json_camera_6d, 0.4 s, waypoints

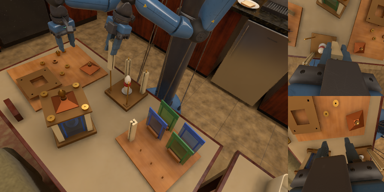R -360 -234 833, -13 62 77, 65 -53 54, 45. L -138 -193 745, -39 74 55, -73 -61 31, 26. Base. Camera 765, 13 -62 -77
{"right": {"position": [-0.360, -0.234, 0.833], "rotation": [-0.745, -0.575, 0.338, 0.654, -0.532, 0.537], "gripper": 0.045}, "left": {"position": [-0.138, -0.193, 0.745], "rotation": [-0.562, 0.279, -0.779, -0.730, -0.609, 0.309], "gripper": 0.026}, "base": [0.000, 0.000, 0.000]}

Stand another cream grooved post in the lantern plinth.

{"right": {"position": [-0.360, -0.234, 0.833], "rotation": [-0.745, -0.575, 0.338, 0.654, -0.532, 0.537], "gripper": 0.045}, "left": {"position": [-0.158, -0.131, 0.820], "rotation": [-0.591, 0.310, -0.745, -0.738, -0.581, 0.343], "gripper": 0.000}, "base": [0.000, 0.000, 0.000]}
